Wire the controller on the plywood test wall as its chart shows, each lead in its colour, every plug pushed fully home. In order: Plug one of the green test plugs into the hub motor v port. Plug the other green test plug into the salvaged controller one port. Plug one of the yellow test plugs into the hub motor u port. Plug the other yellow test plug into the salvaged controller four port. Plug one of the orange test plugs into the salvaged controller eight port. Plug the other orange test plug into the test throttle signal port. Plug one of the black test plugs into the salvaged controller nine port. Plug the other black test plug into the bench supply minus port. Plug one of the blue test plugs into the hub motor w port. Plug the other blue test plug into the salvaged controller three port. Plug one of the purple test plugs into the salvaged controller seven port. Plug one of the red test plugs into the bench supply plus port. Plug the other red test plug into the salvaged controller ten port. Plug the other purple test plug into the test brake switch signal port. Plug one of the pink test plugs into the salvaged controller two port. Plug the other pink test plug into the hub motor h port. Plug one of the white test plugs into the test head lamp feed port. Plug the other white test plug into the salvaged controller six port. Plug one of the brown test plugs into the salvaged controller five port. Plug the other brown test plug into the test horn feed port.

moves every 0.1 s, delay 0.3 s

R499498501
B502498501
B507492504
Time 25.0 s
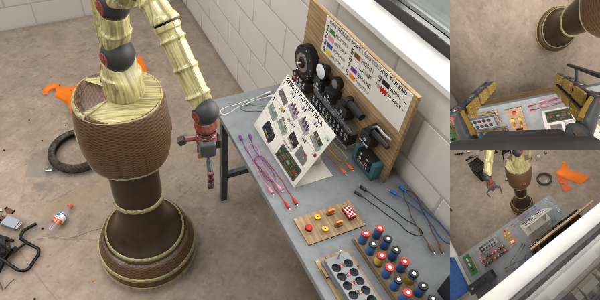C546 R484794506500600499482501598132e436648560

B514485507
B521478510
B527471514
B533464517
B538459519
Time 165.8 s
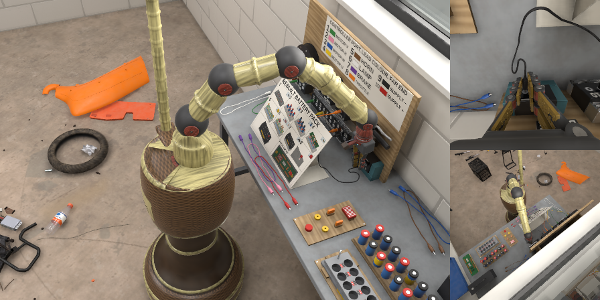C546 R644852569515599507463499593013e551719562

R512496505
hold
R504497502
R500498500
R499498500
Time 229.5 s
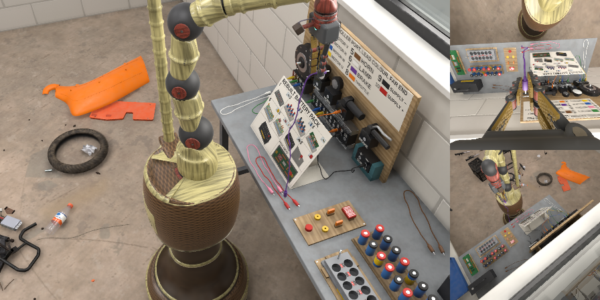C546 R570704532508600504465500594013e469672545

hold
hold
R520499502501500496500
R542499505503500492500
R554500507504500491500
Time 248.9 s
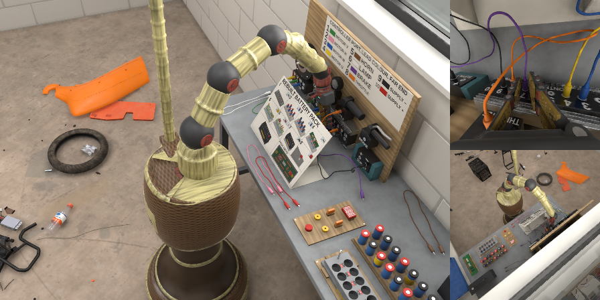C546 R620851632525595480465528589019e539719596

R488451509499500503521
R489448510500501502500
R486448507500503502500
R481448500500506501500
R476448493501508501500
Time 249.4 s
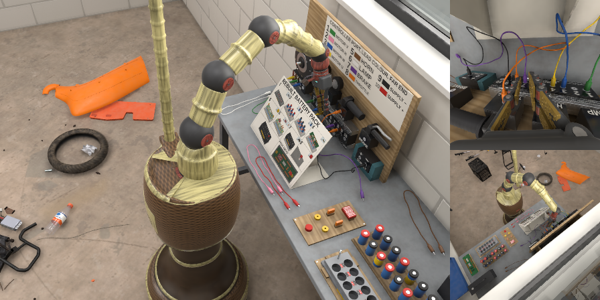C546 R613830636521595478463528589019e531709594

R473449488502510501500
R472451483502512501500
R472458474502515501500
R473465465502516501500
R476474455503517500500
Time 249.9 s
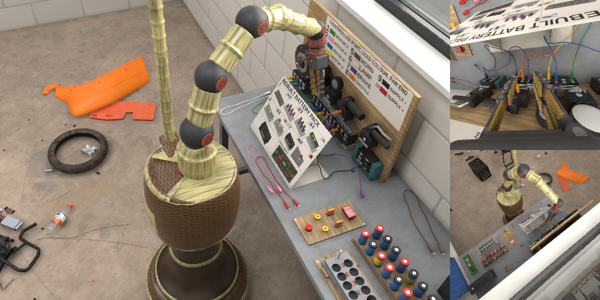C546 R602805634517596478475526593040e519696587

R478483448503518500500
R481492444502518500500
R483496444502518500500
R484498444502517500500
R484499443502517500500
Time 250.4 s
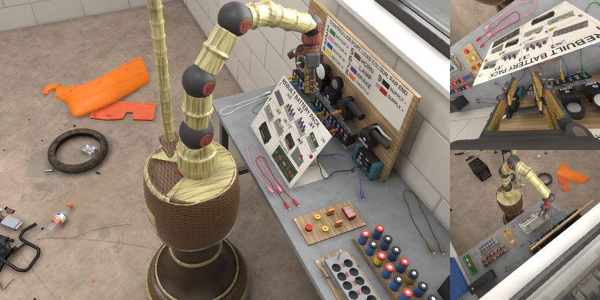C546 R588791611511597480506519598040e503683567

R484499442502517499500
R484498443502517499500
R483498443502517498500
R483498443502517498500
R484498443501517498500
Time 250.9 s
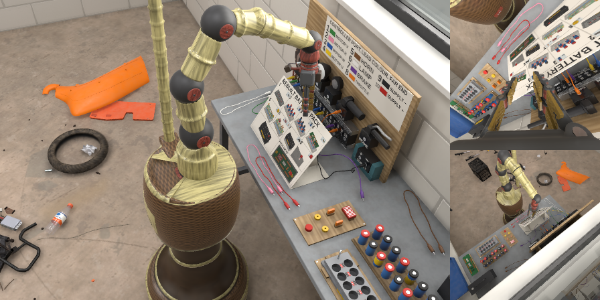C546 R579791582507598483536514592040e489679553

R484499443501517499500
R484500444501517498500
R484500444501517498500
R484506445500517498500
R485515449500517498500
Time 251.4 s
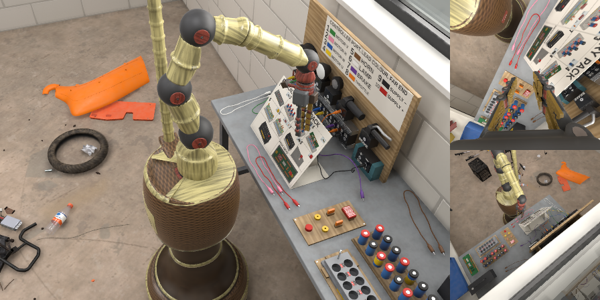C546 R571791556505599485560509580040e477678546

R488529458500516497500
R491539469500514498500
R494547482499511498500
R497551492499508498500
R498552497499506498500
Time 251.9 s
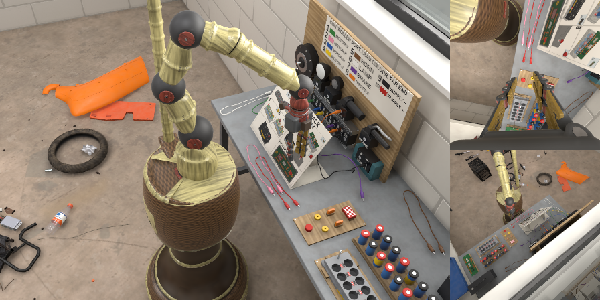C546 R564800531506599487581503559040e470678545

R498552499499506499500
R498552499500506499500
R498552499500505498500
R499550499500505498500
R499546500500505498500
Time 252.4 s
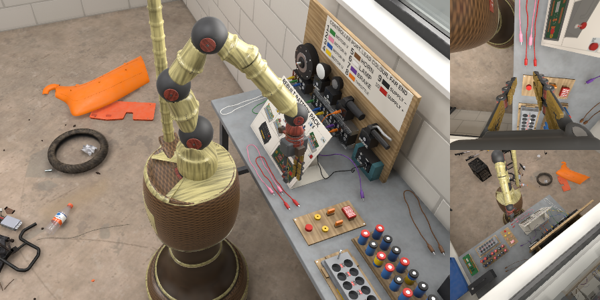C546 R563830528505599486589502546040e490684543

R499535500500504498500
R499523500500502498500
R499510500
hold
R499499500
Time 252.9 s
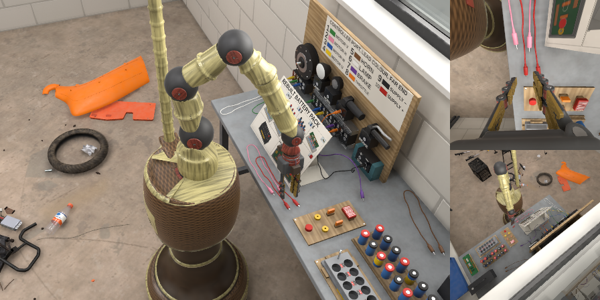C546 R563850528506599485592501539040e505692542

hold
hold
hold
R499499501
hold
hold
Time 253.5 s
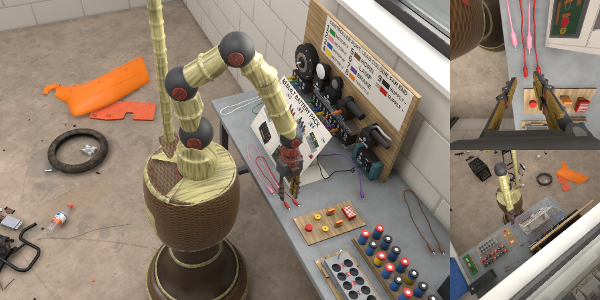C546 R563852528506599485592500539040e506693542

hold
R499506501500500500486
R498515502500499500500
R497524503
R498529504500498500500
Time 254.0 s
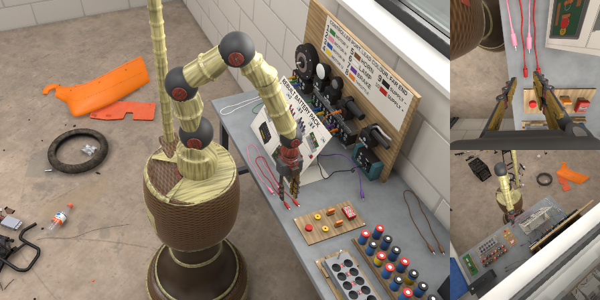C546 R563852528507599485592500539040e506693542

R498525502
R498517501
hold
R498501500
hold
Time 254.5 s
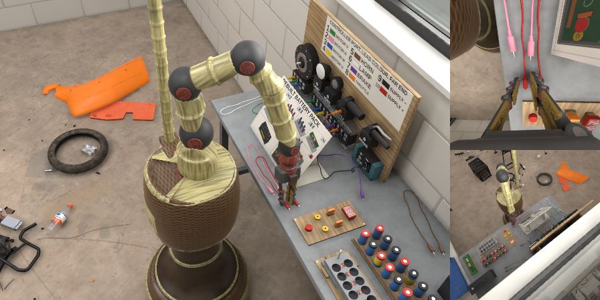C546 R563865530506599485591501541026e515701542

R499501500500500500481
hold
hold
hold
hold
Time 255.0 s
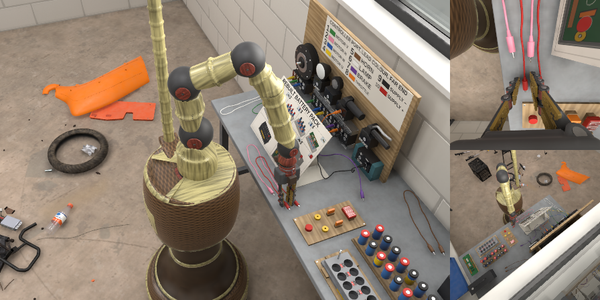C546 R563866530507599486591499541025e515702542

hold
hold
R497500499
hold
hold
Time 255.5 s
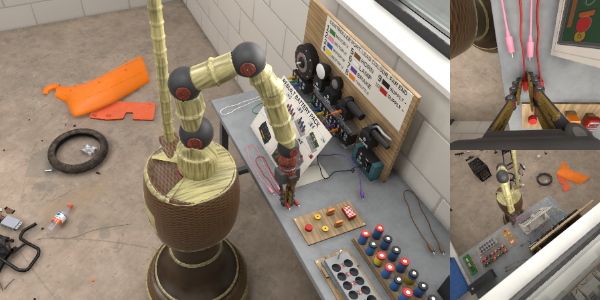C546 R563866530507599486591499541013e515703542

R497493499
R498485499
R503471497501496500500
R508461495501490501500
R514455492501482501500
